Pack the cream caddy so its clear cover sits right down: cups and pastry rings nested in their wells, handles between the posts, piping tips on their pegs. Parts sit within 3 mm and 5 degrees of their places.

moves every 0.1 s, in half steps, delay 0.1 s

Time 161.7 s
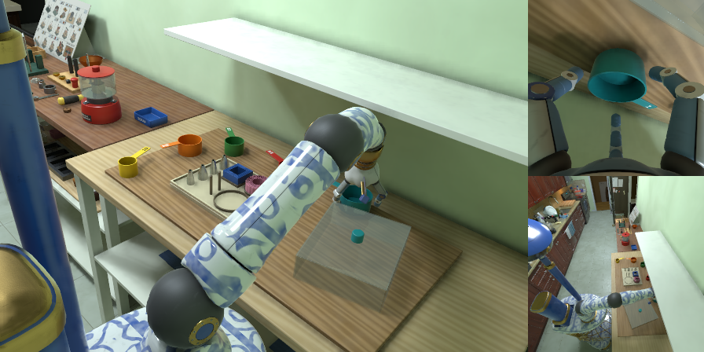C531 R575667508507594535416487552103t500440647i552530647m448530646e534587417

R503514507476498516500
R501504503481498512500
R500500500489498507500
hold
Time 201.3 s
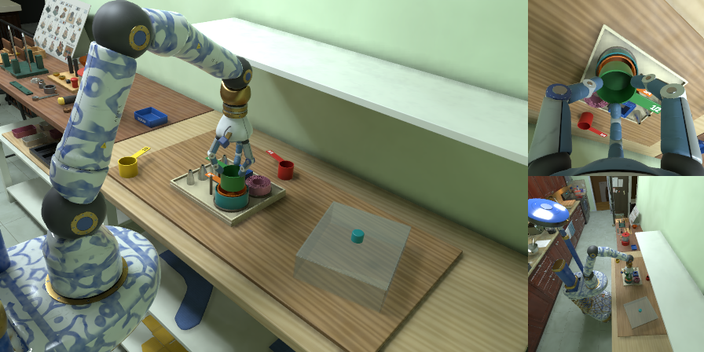C531 R489646501501600500426501567048t500470646i529516646m472516646e443549443

R499508502
R501510498
R501512498
R498516499
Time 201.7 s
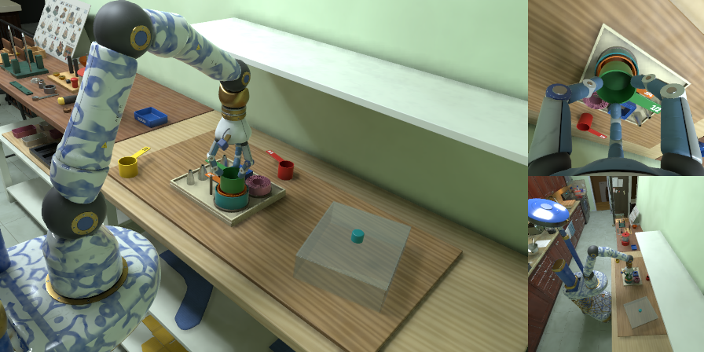C531 R489648502502600500426502567048t500470646i529516646m472516646e444549444

R497522501
R499526502
R500526500
R500526500
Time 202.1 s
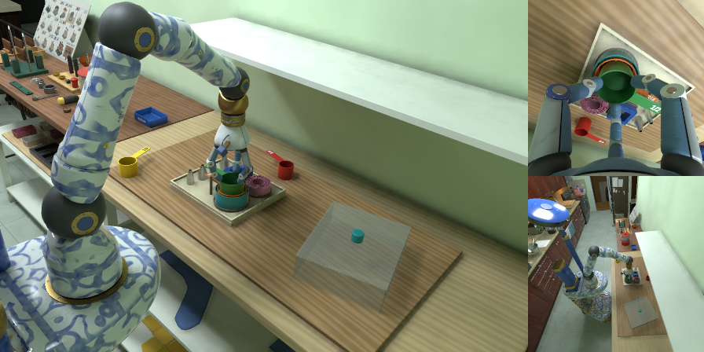C531 R488654502502600499426501567048t500470646i529516646m472516646e445550446

R500524500
R500518500
R500512500
R500506500
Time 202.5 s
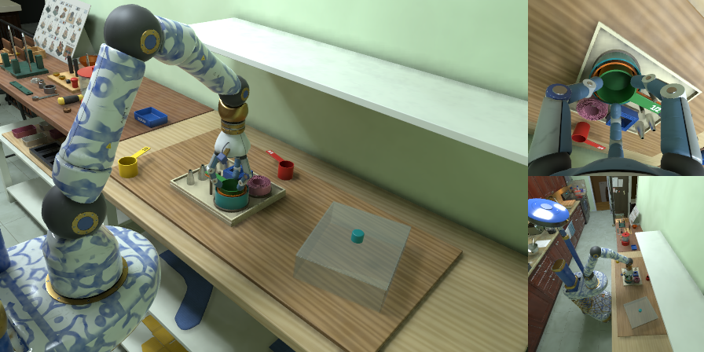C531 R488658502502600500426501567048t500470646i529516646m472516646e447551447

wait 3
Rt500502499i493496498m507497498
Rt500493500i503502500m497502500
Rt500486500i509506500m490506500
Rt500486500i511507500m489507500
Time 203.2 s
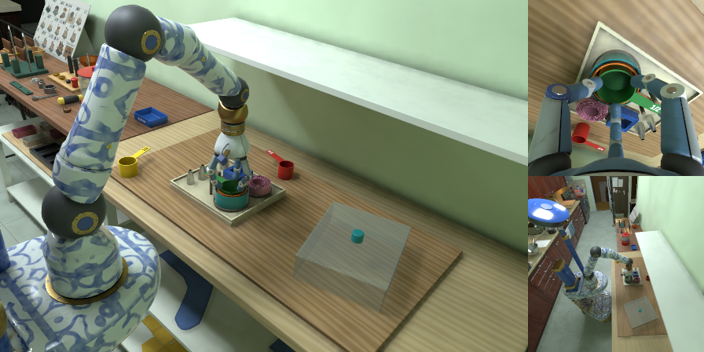C531 R488658502502600500426501567051t500466646i529516646m471516646e447551447

Ri508505500
Rt500497500
hold
hold
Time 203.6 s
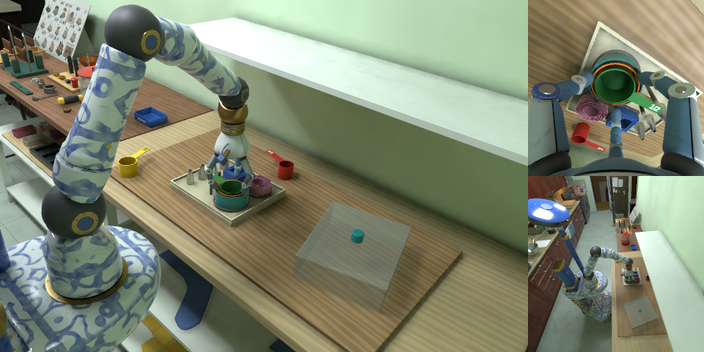C531 R488658502502600500426501567074t500455646i539522646m461522646e447551447

hold
R500498500
R497490501
R493480503500504500500
R476476513502512501500
R453474523502520501500
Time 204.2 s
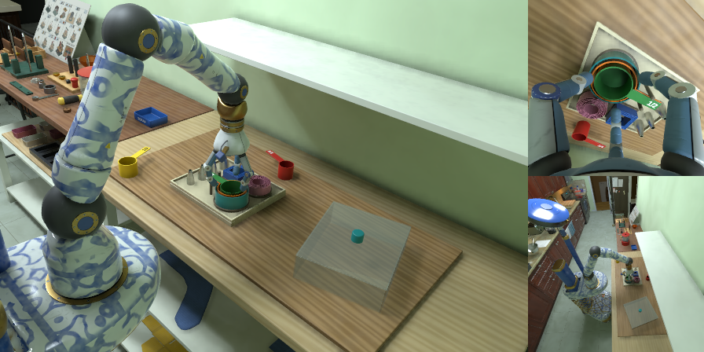C531 R486655503501600500428501570074t500455646i539522646m461522646e445550446

R428476533502528501500
R411480542500534500500
R402488545500538500500
R398492548502540501500
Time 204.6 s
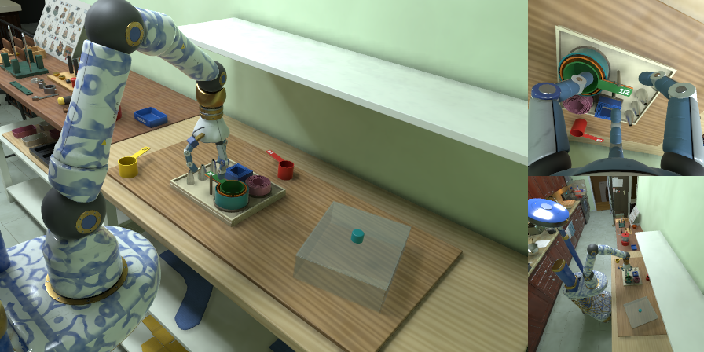C531 R467650512502600500450501586074t500455646i539522646m461522646e438548447

R396494547501540503500
R395498546501538503500
R395504546501536503500
R396506544501536503500
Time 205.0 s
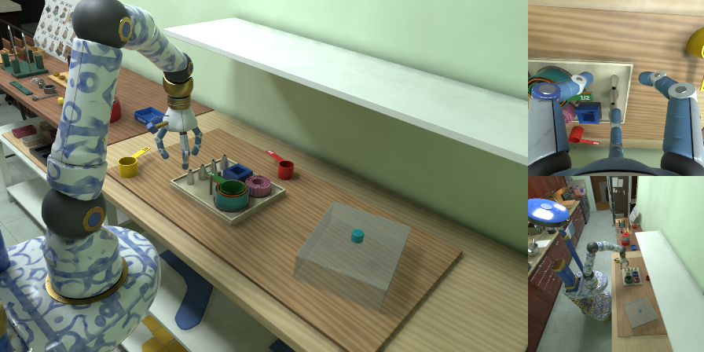C531 R447650521501600501472500596074t500455646i539522646m461523646e432549451

R397510542499536502500
R397516542499534502500
R398522540501530503500
R403528539502524501500
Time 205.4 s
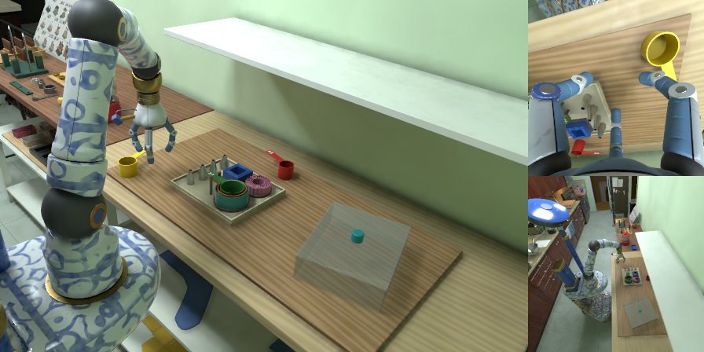C531 R423654531500600500498500600074t500455646i539522646m461523646e427551459

R417532531500518500500
R433532525500512500500
R456524515502506501500
R474518508
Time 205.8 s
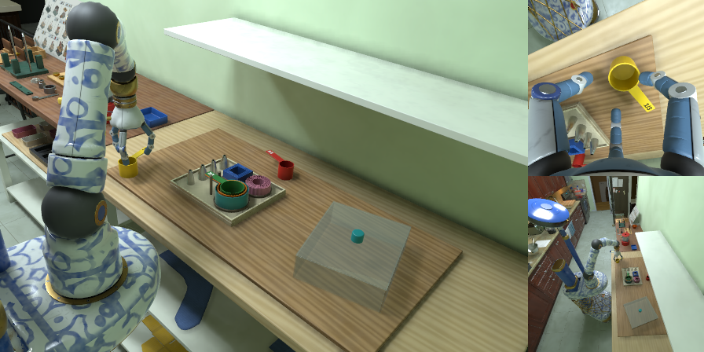C531 R411660535501600500505500600074t500455646i539522646m461523646e423555467

R489510503
hold
hold
hold
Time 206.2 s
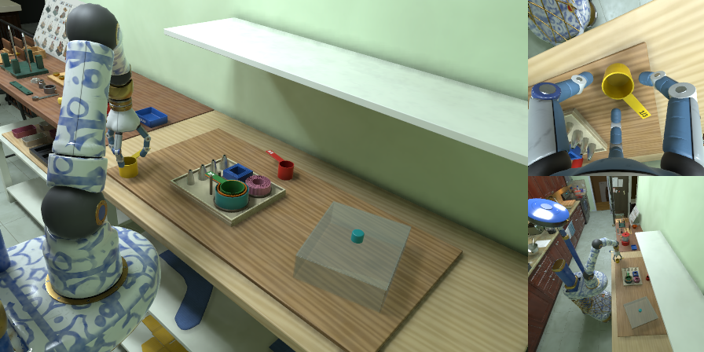C531 R410661535500600500505500600074t500455646i539522646m461523646e422556467

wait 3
R501504503t500505500i496498500m504498500
R499510506
R500512504t500505500i496498500
R499512502t500504500i496498500m504498500
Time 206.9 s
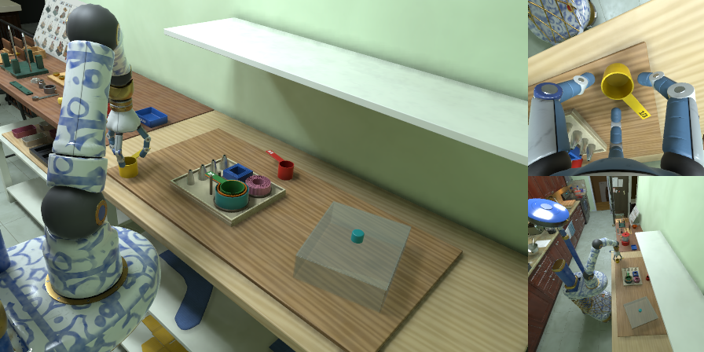C531 R410662536500600500505500600067t500459646i536521646m464521646e422557469

Ri496498500m504498500
Rt500501500i499499500m501499500
Rt500501500i498499500m502499500
Ri500500501m500500501
Rt500502500i498499500m502499500
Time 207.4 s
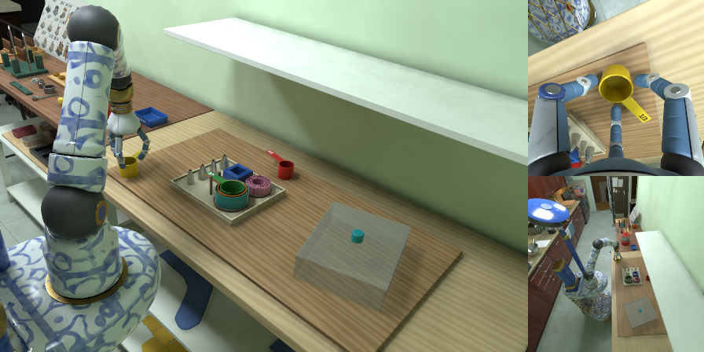C531 R410664536500600500505500600059t500463646i533519647m467519647e422557469

Rt500507500i494496500m506496500
Rt500511500i489494500m510494500
Rt500511500i489494500m510494500
Rt500508500i493496500m507496500
Rt500503499i494497498m506497498
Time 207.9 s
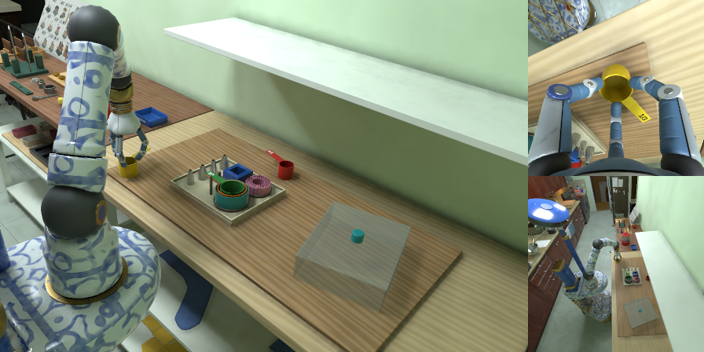C531 R410663536500600500505500600038t500474646i524514647m476514647e422557469

Rt500506498i490494496m510495496
Rt500507497i489494495m511494495
Rt500508497i488493495m512493495
hold
R501500498
R501490498
R504476498
R516464493500494500500
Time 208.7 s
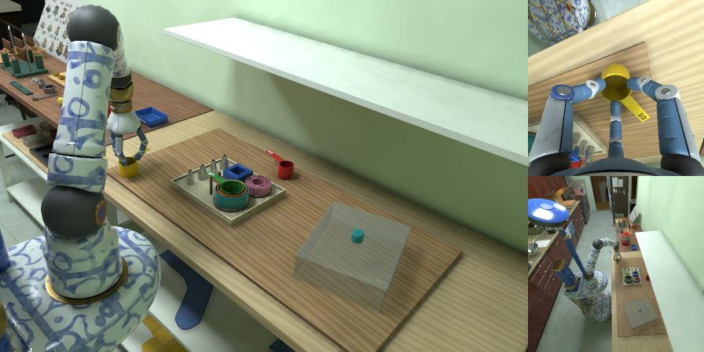C531 R410662536500600500505500600037t500474646i523513647m476513647e422556468

R534460486499484502500
R557460476499474502500
R571460468502468501500
R578464465502464501500
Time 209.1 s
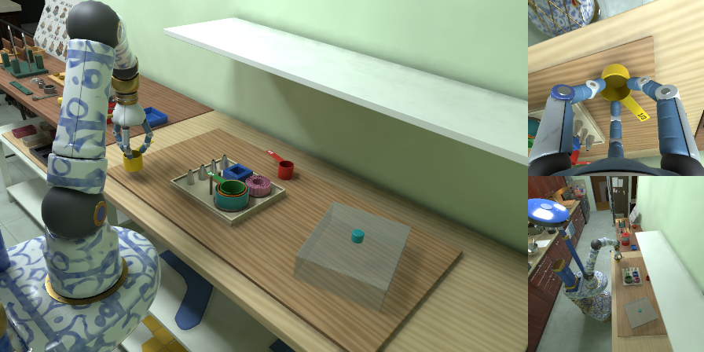C531 R420653532499600501489499599037t500474646i523513647m476513647e426552460

R580466465500462500500
R583470464500462500500
R583472464500462500500
R583474464500462500500
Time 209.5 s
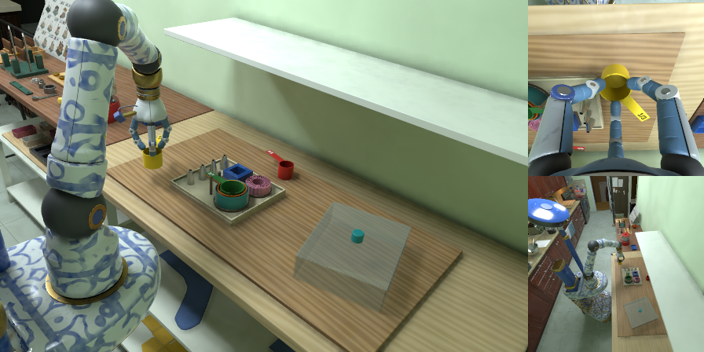C531 R437646524498600501462498593037t500474646i523513647m476513647e430548451

R583478464500462500500
R583480464500462500500
R583480464500462500500
R585484465499462497500
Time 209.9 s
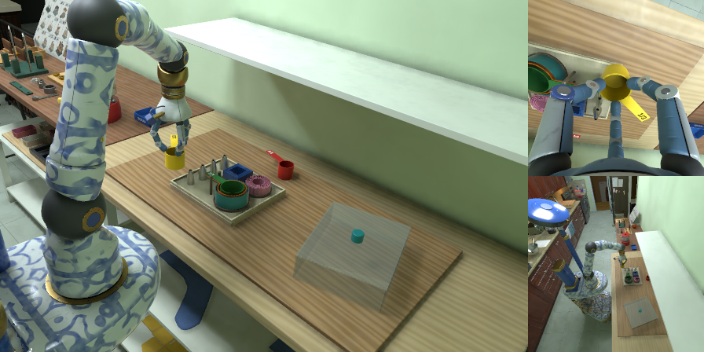C531 R452642518498600501441498581037t500474646i523513647m476513647e433547445

R586486463499464497500
R586490463499464497500
R585494465501462498500
R585502465501462498500
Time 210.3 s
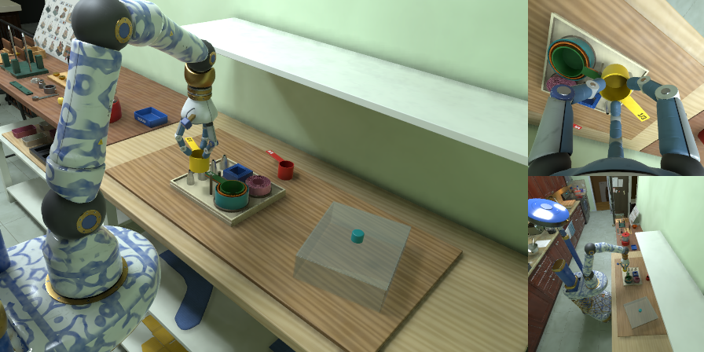C531 R470640510499600501422499563037t500474646i523513647m476513647e437547443

R582508466499464497500
R570514470499470497500
R553518479499476497500
R532520487499486497500
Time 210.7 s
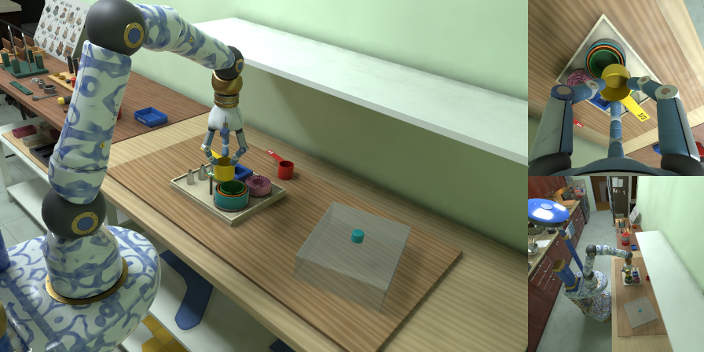C531 R486642503499600500409499542037t500474646i523513647m476513647e443549443

R513518494498494499500
hold
R500504500
R500500500501500498500
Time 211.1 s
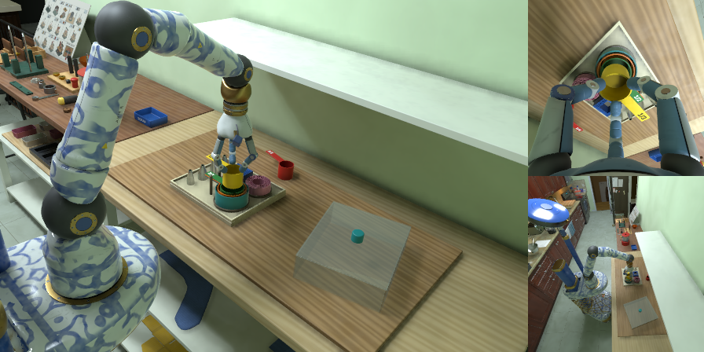C531 R489645502500600499407500538037t500474646i523513647m476513647e444549443

hold
hold
hold
hold
R497502498
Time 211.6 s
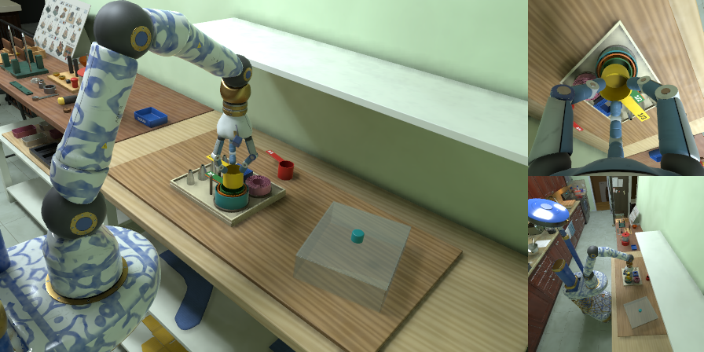C531 R489645502500600500407500538037t500474646i523513647m476513647e444549443

R496504495500498500500
R496506495
R499506497
R500508500
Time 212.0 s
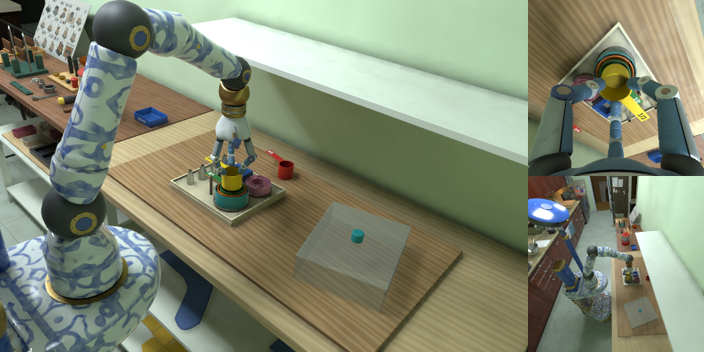C531 R488646501500600500407500537037t500474646i523513647m476513647e444549443

R500510500
R499516502
R497522501
R497526501
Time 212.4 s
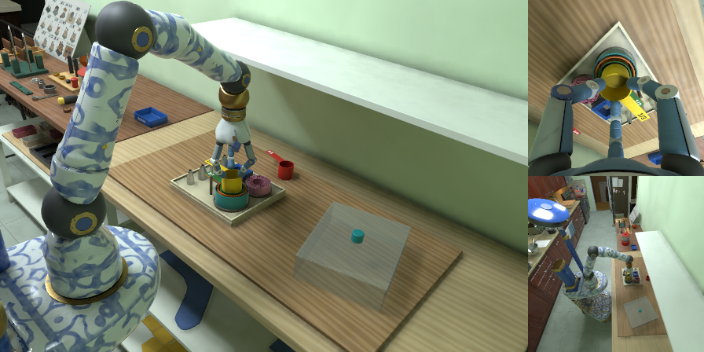C531 R488650502500600500407500537037t500474646i523513647m476513647e445550444

R500526500e503504511
R500526500
R500524500
R501520498
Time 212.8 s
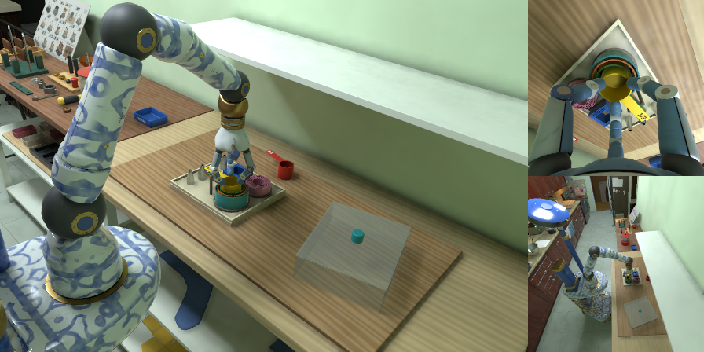C531 R488656502500600500407500537037t500474646i523513647m476513647e446551446

R501512498
R500506500
hold
hold
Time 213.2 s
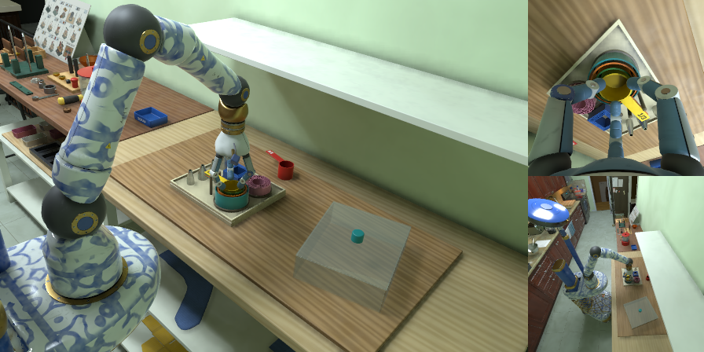C531 R488657502500600500407500537037t500474646i523513647m476513647e447551447

hold
Rt500507498i490495496m510495496
Rt500499499i498499498m502499498
Rt500490500i507505500m493505500
Rt500487500i511507500m490507500
Rt500488501
Rt500494500
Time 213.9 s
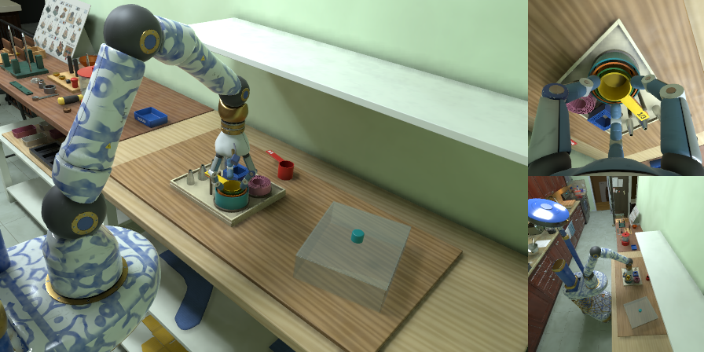C531 R488657502500600500407500537058t500462646i532518647m468519646e447551447

Rt500498500
hold
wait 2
R500494500
R502486501501500498500
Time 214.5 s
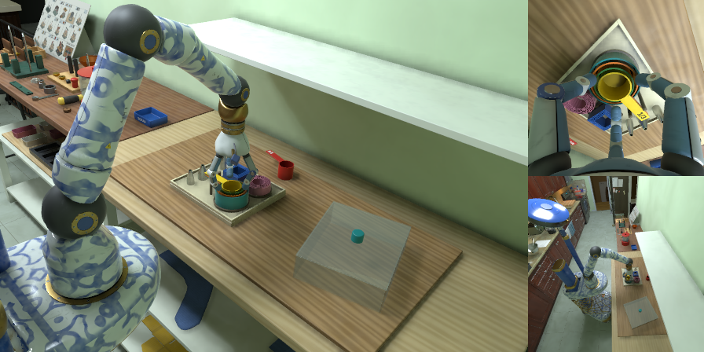C531 R488656502500600500407500537063t500460646i534520647m466520646e447551447

R510478511504506498500
R521476523509512494500
R534482537513520489500
R542486547517524487500
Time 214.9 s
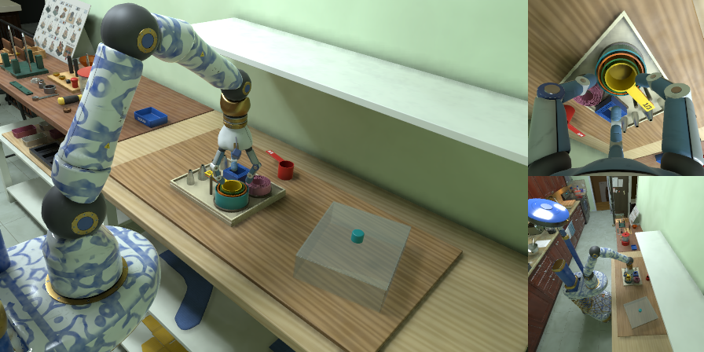C531 R493652508506600507412502547063t500460646i534520647m466520646e446551446

R546494552520526486500
R549498554523528486500
R549504554524528487500
R550508556524526487500
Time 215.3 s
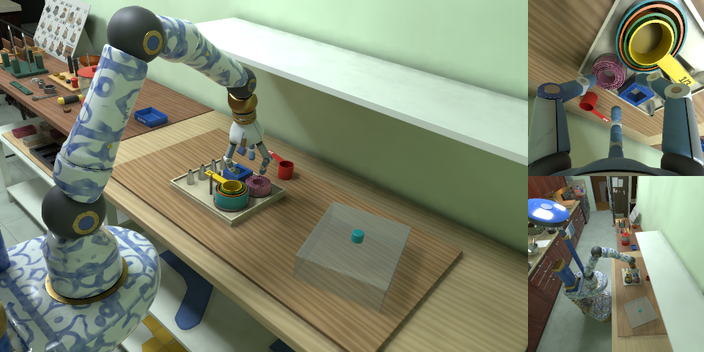C531 R504652519518596520422501563063t500460646i534520647m466520646e448553450

R552512557526526488500
R555514560526526488500
R557516561528524489500
R561518565527522491500
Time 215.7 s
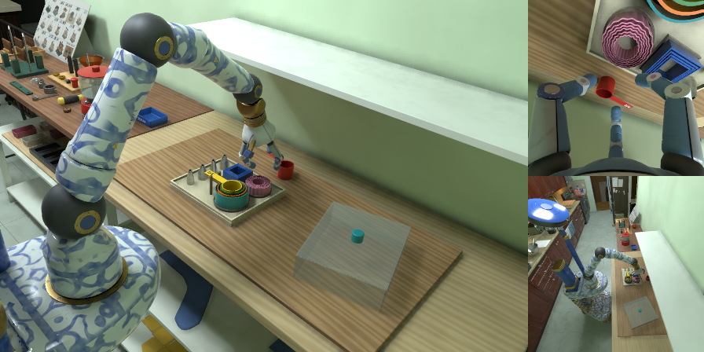C531 R514654530528591531433495574063t500460646i534520647m466520646e452557456

R560518563523520493500
R553516556516514493500
R539512543510508495500
R525506527
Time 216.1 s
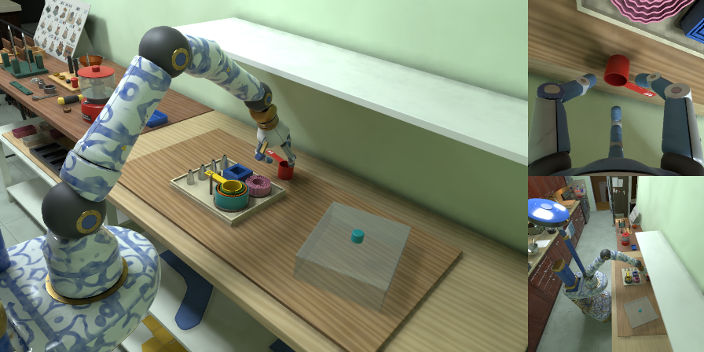C531 R525657542535586538441488580063t500460646i534520647m466520646e458564464

R515504514
R506502506
hold
hold
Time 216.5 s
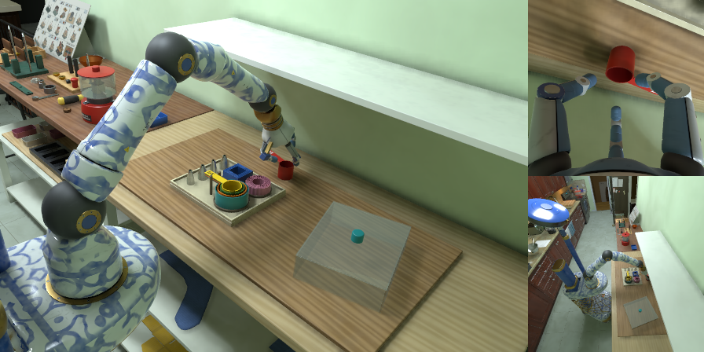C531 R527658544536585539441488580063t500460646i534520647m466520646e459566465

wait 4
R498506499499500502500
R498514499497500505500
R499524502490500508500
R502532501484500514500
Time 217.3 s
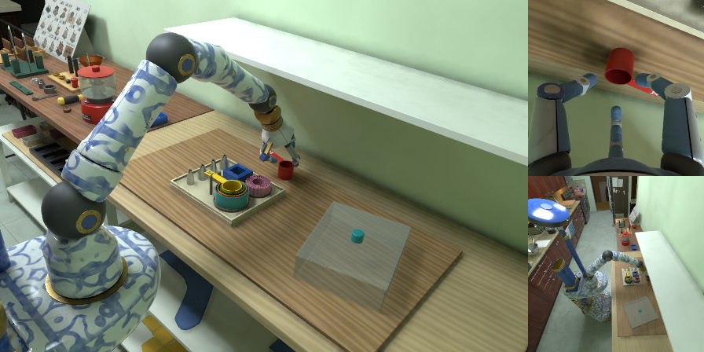C531 R527660544533587536442489580063t500460646i534520647m466520646e460568466

R503536502483500516500
R504534500483500516500
R502526501489500510500
R500518500494500506500
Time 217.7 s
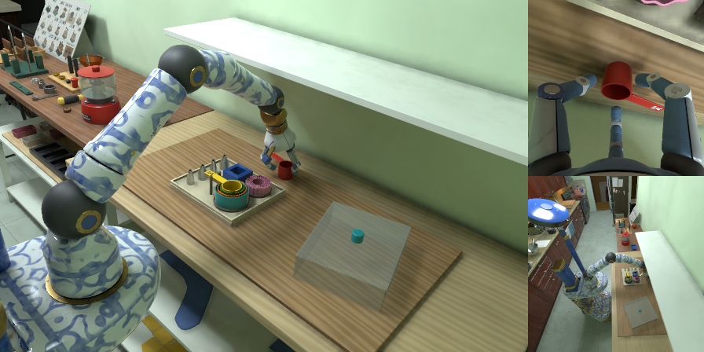C531 R527667544524594526443492581063t500460646i534520647m466520646e465575470

R501508498
hold
hold
hold
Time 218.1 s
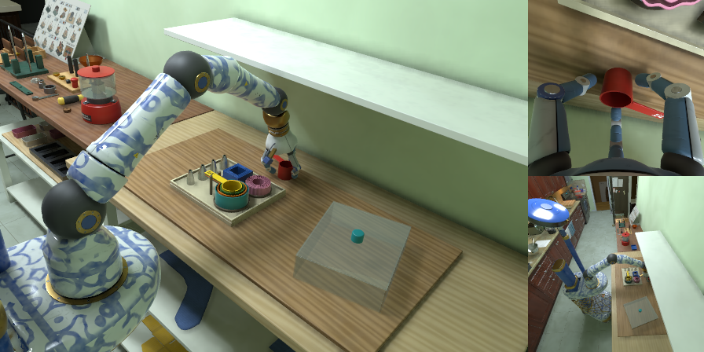C531 R527669544523594525443492582063t500460646i534520647m466520646e466576471

Rt500505500i495497500m504497500
Rt500511500i490494500m509494500
Rt500512500i490494500m510494500
Rt500501500i498499500m502499500
Rt500503499i495497498m505497498
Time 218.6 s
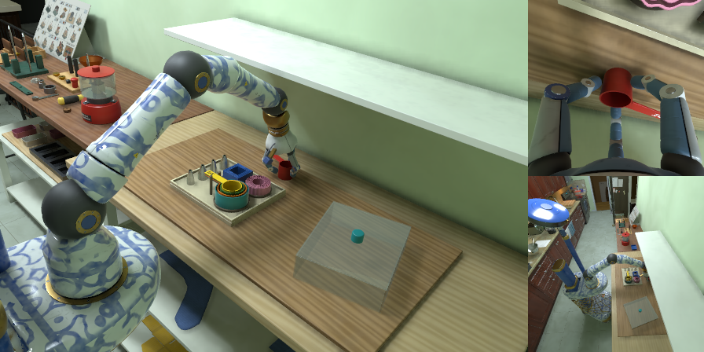C531 R527668544523594525443492582046t500469647i527516647m472516647e465576471

Rt500507497i489494496m511494496
Rt500510497i486492495m514493495
Rt500509497i487493495m512494496
R500494500
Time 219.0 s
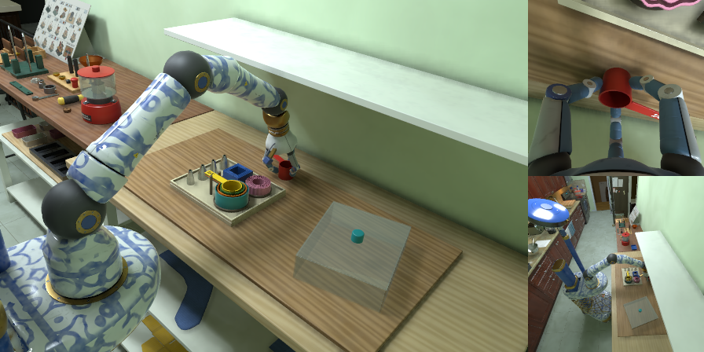C531 R527668544523594525443492582043t500470646i526514646m474514646e465576471

R500486500
R500476488501500498500
R501472468502502497500
R502470443502506497500
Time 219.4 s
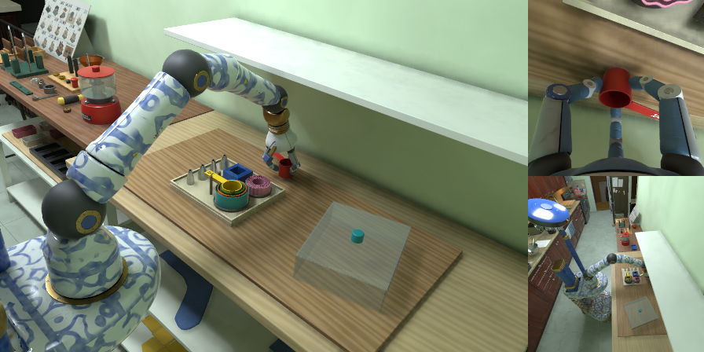C531 R527665542524594526443492582043t500470646i526515646m474514646e464573468

R506468422500510496500
R507472404500512496500
R508478395501512498500
R508488392500512500500
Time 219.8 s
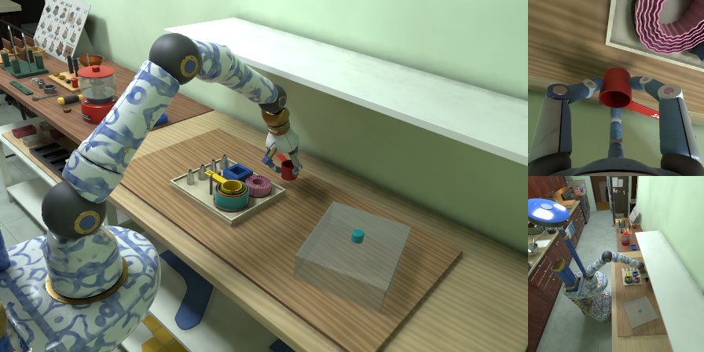C531 R528659525529592525448493585043t500470646i526515646m474514646e460562457

R508496392500514500500
R506504391499514502500
R506508391498514503500
R507512394497514505500
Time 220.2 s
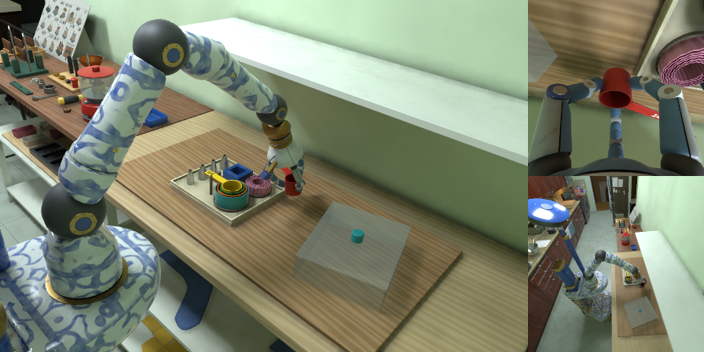C531 R530659503531592523457492590043t500470646i526515646m474514646e457555446

R506516398497514505500
R507518413497514505500
R505518430498512503500
R502518454498506503500
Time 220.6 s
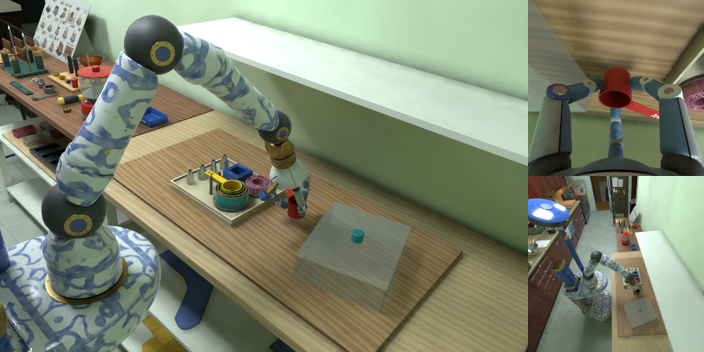C531 R531663483530594519466492594043t500470646i526515646m474514646e457553439

R501518475
R501514491497502501500
hold
hold
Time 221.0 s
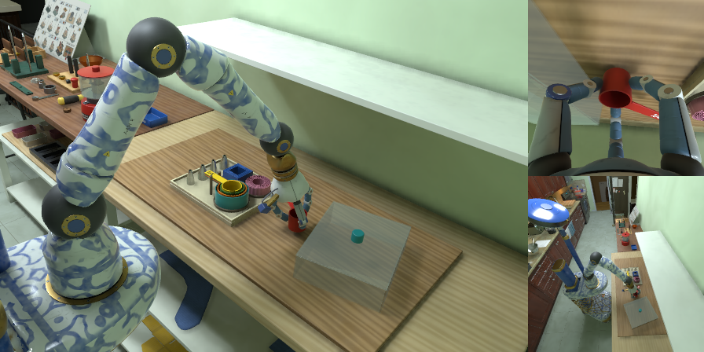C531 R531666478529594517468493595043t500471646i526515646m474514646e458554439

hold
hold
R500500500
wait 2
R500502500502500501500
R502506501501500503500
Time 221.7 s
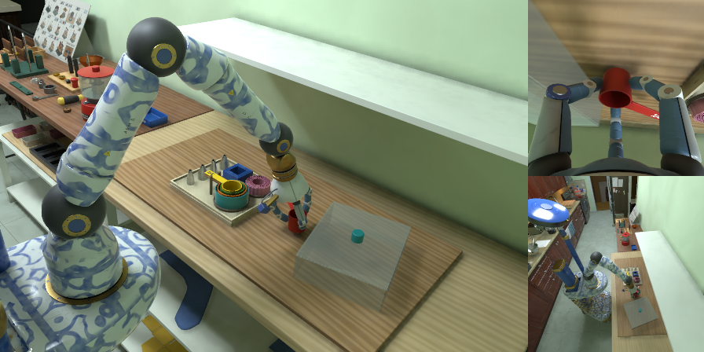C531 R531666478529594517468492595043t500471646i526515646m474514646e458554439

R502510501500500504500e508506510
R501510503499500506500
R501508503499500506500
hold
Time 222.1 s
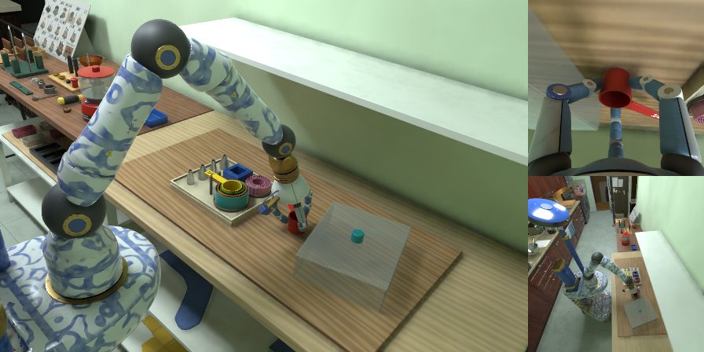C531 R531668478525595517469492595043t500471646i526515646m474514646e460555440

R500502500
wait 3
R500500500t500504499i494496498m506497498
R500502500t500501500i499500500m501500500
Rt500499500i501501500m499500500
